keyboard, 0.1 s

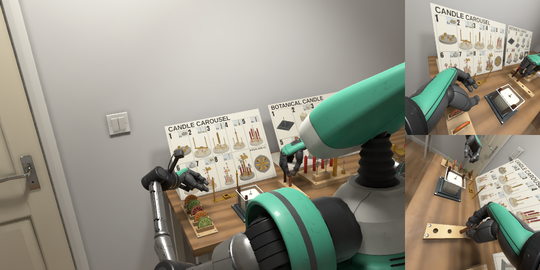R 279 615 1146, -6 100 0, -99 -6 10, 3, tips 15 35 125, 24 54 126, 6 53 126, -10 40 66, -21 39 60. L -46 583 1032, 76 64 11, 14 0 -99, 16, tips 15 -31 124, 24 -62 125, 6 -62 125, -10 -40 66, -21 -39 60. Base. Camera 1561, -3 35 93, 100 9 0

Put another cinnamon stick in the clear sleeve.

R> r3 x3 thumb 0 2 0 index 0 -1 0 ring 0 0 -1 little 0 1 -2
